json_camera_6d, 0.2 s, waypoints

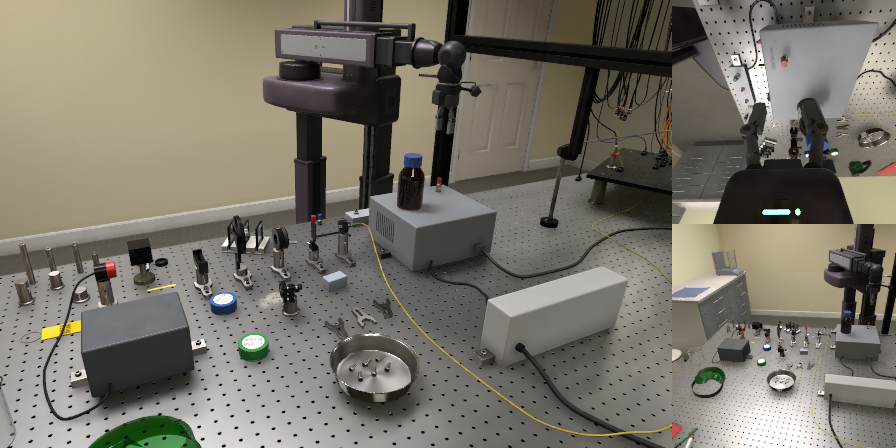R 305 -269 1363, -2 91 40, 43 37 -82, 40. Camera 630, 1 -91 -41
{"arm": {"position": [0.305, -0.269, 1.363], "rotation": [0.901, -0.163, 0.402, 0.433, 0.370, -0.822], "gripper": 0.040}}

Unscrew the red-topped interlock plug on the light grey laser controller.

{"arm": {"position": [0.305, -0.243, 1.374], "rotation": [0.901, -0.162, 0.402, 0.433, 0.370, -0.822], "gripper": 0.040}}
